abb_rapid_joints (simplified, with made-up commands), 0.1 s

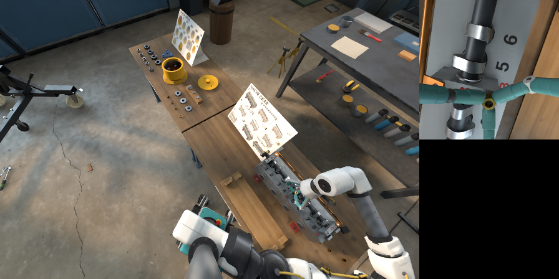R joints 81 76 -64 122 -86 103 92, 384 -303 168, 0 0 -100, -69 72 0, 9, tips 0 -11 166, 9 5 167, -10 5 167. Torso joints 303. Base. Camera 95 18 1007, 39 21 -90, 46 -89 -1
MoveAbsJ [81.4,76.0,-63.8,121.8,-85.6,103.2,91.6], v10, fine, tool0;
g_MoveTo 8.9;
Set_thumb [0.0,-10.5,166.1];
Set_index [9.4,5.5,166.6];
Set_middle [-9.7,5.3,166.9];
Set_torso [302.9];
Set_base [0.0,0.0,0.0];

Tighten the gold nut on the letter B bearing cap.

MoveAbsJ [83.1,76.1,-65.7,121.9,-85.6,102.8,130.2], v80, fine, tool0;
g_MoveTo 0.0;
Set_thumb [0.0,-4.5,162.9];
Set_index [0.7,0.3,161.2];
Set_middle [-0.8,0.8,162.1];
Set_base [0.1,-0.1,0.0];
